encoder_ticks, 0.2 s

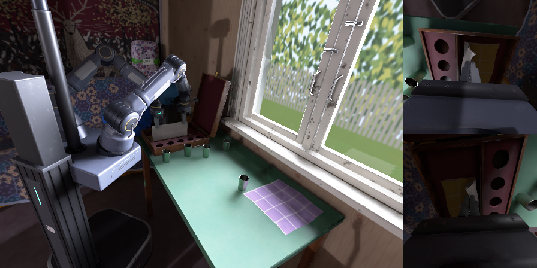R joints 7 53 7 72 -31 58 -127, 585 -240 127, 0 0 -100, -63 -78 0, 2. L joints -34 64 8 80 -29 53 21, 439 -122 127, 0 0 -100, 63 78 0, 2. Torso joints 547. Base. Camera -554 -781 669, 84 30 -45, 36 -93 6
2132,2649,2129,2873,1698,2706,604,2,1663,2771,2144,2963,1716,2656,2282,2,547,0,0,2048

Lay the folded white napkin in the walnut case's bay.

2127,2669,2128,2857,1696,2703,609,0,1673,2778,2139,2962,1712,2646,2274,0,547,0,0,2048
